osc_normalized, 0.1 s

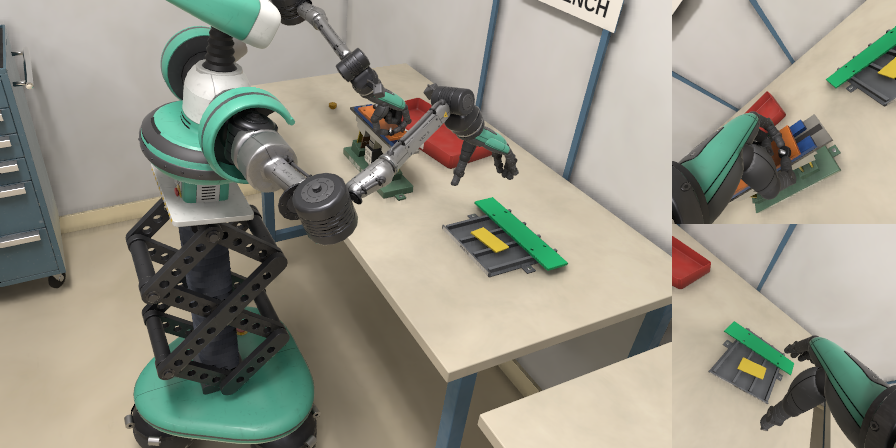R 494 -401 1070, 1 0 -100, 100 0 1, 96, tips 15 -12 123, 21 106 124, 4 106 125, -13 107 122, -28 104 102. L 456 -75 1012, 1 0 -100, -100 0 -1, 7, tips 18 -31 106, 18 -61 108, 6 -45 64, -10 -41 58, -22 -41 52. Base. Camera -255 -1315 1750, 34 74 -58, 92 -40 2

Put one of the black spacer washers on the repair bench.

[0.000, 0.000, 0.000, 0.000, 0.000, 0.000, -1.00, 0.000, 0.000, 0.000, 0.000, 0.000, 0.000, 0.000, 0.000, 0.000, 0.000, 0.000, 0.000, 0.000, 0.000, 0.000, -0.001, 0.000, 0.052, 0.000, 0.000, 0.000, 0.94, 0.000, 0.000, 0.000, 0.000, 0.000, 0.000, 0.000, 0.000, 0.000, 0.000, 0.000, 0.000, 0.000, 0.000, 0.000, 0.000, 0.000, 0.000]
